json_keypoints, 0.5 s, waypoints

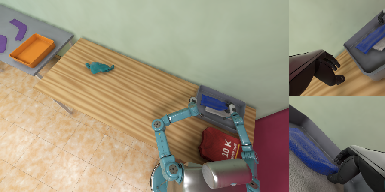R 763 -291 48, 43 -1 -90, 90 -2 43, 44, tips 15 18 124, 21 76 125, 4 76 125. L 655 104 168, 17 -2 -99, -98 12 -17, 28, tips 15 -25 124, 21 -69 125, 4 -69 125. Base. Camera 74 486 1296, 44 2 -90, 20 -98 8
{"right": {"points": [711.2, -290.2, 156.9, 733.9, -290.5, 34.9, 791.3, -291.6, 62.1], "thumb": [15.3, 17.5, 124.3], "index": [21.4, 75.8, 125.0], "middle": [3.7, 76.2, 124.9]}, "left": {"points": [634.5, 106.6, 286.1, 631.2, 106.7, 163.7, 678.6, 101.1, 172.0], "thumb": [15.2, -25.3, 124.5], "index": [21.4, -68.6, 125.3], "middle": [4.0, -68.9, 125.1]}, "base": [0.0, 0.0, 0.000]}

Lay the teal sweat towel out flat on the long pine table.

{"right": {"points": [670.1, -314.3, 260.8, 664.6, -313.7, 136.9, 726.4, -314.9, 150.2], "thumb": [15.4, 18.1, 124.2], "index": [21.3, 75.1, 125.2], "middle": [3.7, 75.9, 124.8]}, "left": {"points": [634.6, 106.6, 286.0, 631.3, 106.7, 163.7, 678.6, 101.1, 171.9], "thumb": [15.0, -24.8, 124.5], "index": [21.5, -69.0, 125.3], "middle": [4.0, -69.8, 125.8]}}
